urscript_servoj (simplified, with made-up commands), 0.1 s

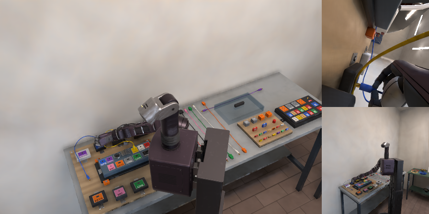R joints 16 47 -32 72 -14 16 -6, 579 -321 66, 89 -24 -39, 33 93 16, 0, tips 12 30 91, 16 44 92, 6 38 53, -8 36 47, -18 36 43. Torso joints 771. Base. Camera -143 692 1311, 23 -72 -65, -97 -25 -6
servoj([0.2827, 0.8222, -0.5604, 1.2520, -0.2434, 0.2808, -0.1127])
rq_move(255)
set_thumb([0.012, 0.030, 0.091])
set_index([0.016, 0.044, 0.092])
set_middle([0.006, 0.038, 0.053])
set_ring([-0.008, 0.036, 0.047])
set_little([-0.018, 0.036, 0.043])
set_torso([0.771])
set_base([0.000, 0.000, 0.0000])

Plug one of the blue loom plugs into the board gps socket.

servoj([0.2801, 0.8336, -0.5660, 1.2710, -0.2412, 0.2663, -0.1042])
set_thumb([0.016, 0.044, 0.083])
set_index([0.019, 0.031, 0.083])
set_ring([-0.009, 0.036, 0.046])
set_little([-0.018, 0.035, 0.043])
